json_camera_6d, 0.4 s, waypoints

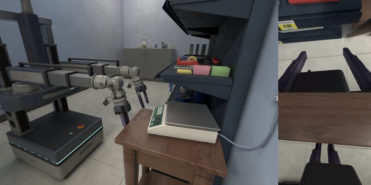R -57 184 666, 22 95 24, -38 31 -87, 13. L 44 81 935, 31 93 19, -38 31 -87, 80. Camera 901, 0 -94 -33
{"right": {"position": [-0.057, 0.184, 0.666], "rotation": [0.896, -0.102, -0.432, -0.385, 0.306, -0.871], "gripper": 0.013}, "left": {"position": [0.044, 0.081, 0.935], "rotation": [0.868, -0.199, -0.454, -0.384, 0.309, -0.870], "gripper": 0.080}}

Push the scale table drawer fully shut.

{"right": {"position": [-0.050, 0.184, 0.663], "rotation": [0.894, -0.108, -0.435, -0.387, 0.304, -0.870], "gripper": 0.013}, "left": {"position": [0.044, 0.081, 0.935], "rotation": [0.868, -0.200, -0.455, -0.385, 0.308, -0.870], "gripper": 0.080}}
